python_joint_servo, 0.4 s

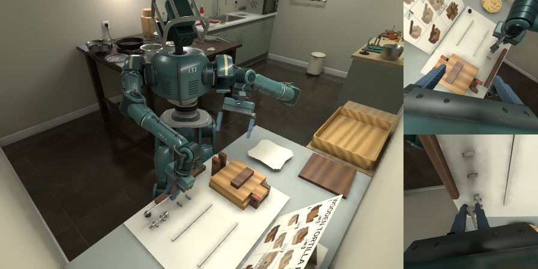R joints 92 -8 -116 48 93 -87 98, 562 -26 108, 8 -36 -93, 69 69 -21, 21. L joints 71 61 -46 129 -99 93 36, 425 213 302, 46 -21 -86, -43 -90 0, 110. Torso joints 467. Base. Camera 1158 63 824, -81 3 -59, 4 100 1
right.servo_j([1.607, -0.139, -2.019, 0.839, 1.622, -1.517, 1.718])
right.gripper.move(0.021)
left.servo_j([1.239, 1.068, -0.797, 2.249, -1.726, 1.628, 0.626])
left.gripper.move(0.110)
torso.move(0.467)
base.move(0.000, 0.000, 0.000)

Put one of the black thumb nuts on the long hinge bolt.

right.servo_j([1.609, -0.139, -2.019, 0.843, 1.621, -1.518, 1.722])
right.gripper.move(0.016)
left.servo_j([1.238, 1.071, -0.796, 2.251, -1.724, 1.627, 0.625])
base.move(0.063, -0.063, -0.003)
